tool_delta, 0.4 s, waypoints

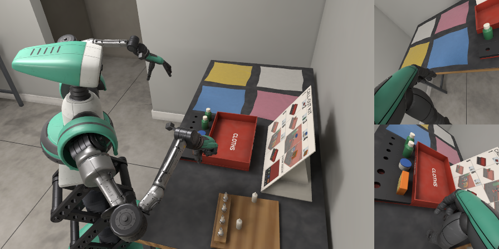R 22 852 845, 0 100 1, 68 0 73, 20, tips 15 22 124, 15 70 125, 6 43 74, -10 40 66, -22 39 59. L -189 785 1389, 0 100 -1, -95 -1 -30, 96, tips 15 12 123, 21 -106 124, 4 -106 125, -13 -107 122, -28 -104 102. Base. Camera 975, -3 63 78, 100 5 0

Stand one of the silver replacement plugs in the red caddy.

R380405495500499553499t500502500i500500500m500501501r500500500l500500501 L500500500500500500500 B500500500
